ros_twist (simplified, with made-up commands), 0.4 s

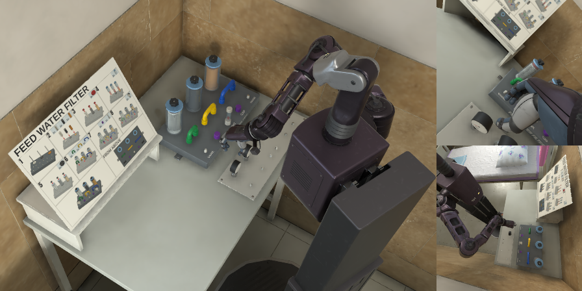R 388 -10 120, -1 0 -100, 88 48 -1, 35, tips 12 16 104, 20 63 105, 5 63 105, -8 33 55, -18 33 50. Base. Camera -347 673 1475, 46 -39 -80, -57 -82 7

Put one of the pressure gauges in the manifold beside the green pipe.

twist: {linear: {x: -0.040, y: -0.001, z: -0.010}, angular: {x: 0.00, y: 0.00, z: -0.12}}
gripper: {position: 0.035}
thumb: {thumb_x: 0.000, thumb_y: 0.000, thumb_z: 0.000}
index: {index_x: 0.000, index_y: 0.000, index_z: 0.000}
middle: {middle_x: 0.000, middle_y: 0.000, middle_z: 0.000}
ring: {ring_x: 0.000, ring_y: 0.000, ring_z: 0.000}
little: {little_x: 0.000, little_y: 0.000, little_z: 0.000}
cmd_vel: {linear: {x: 0.000, y: 0.000}, angular: {z: 0.000}}
